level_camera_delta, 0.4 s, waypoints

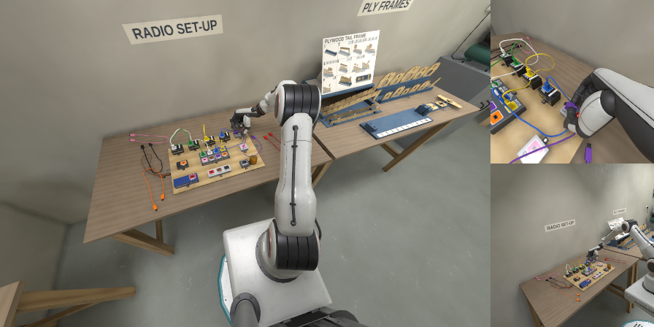R -50 687 720, -34 89 -31, -67 0 74, 0, tips 26 52 154, 25 86 157, 9 62 105, -14 57 94, -30 55 84. Base. Camera 715, 0 81 58, 100 0 0

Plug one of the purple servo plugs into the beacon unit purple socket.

R499500500500500500500t500507497i502492496m500500493r500501494l502502494 B500500500
